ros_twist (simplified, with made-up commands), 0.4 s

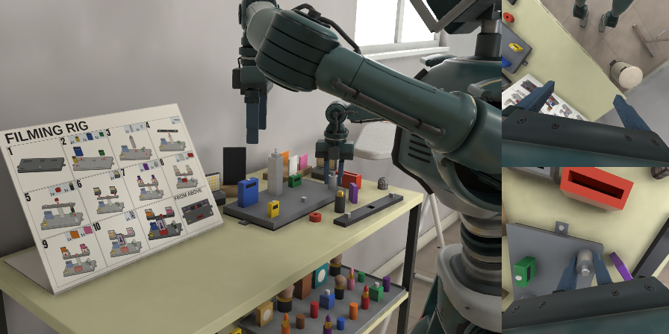R 255 -574 50, 0 0 -100, -100 9 0, 28. L 417 -12 323, 0 0 -100, 0 100 0, 110. Base. Camera 296 927 534, 13 -95 -29, -99 -14 1

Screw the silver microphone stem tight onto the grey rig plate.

right_twist: {linear: {x: 0.000, y: 0.001, z: -0.001}, angular: {x: 0.00, y: 0.01, z: -1.96}}
right_gripper: {position: 0.022}
left_twist: {linear: {x: 0.000, y: 0.000, z: 0.000}, angular: {x: 0.00, y: 0.00, z: 0.00}}
left_gripper: {position: 0.110}
cmd_vel: {linear: {x: 0.000, y: 0.000}, angular: {z: 0.000}}
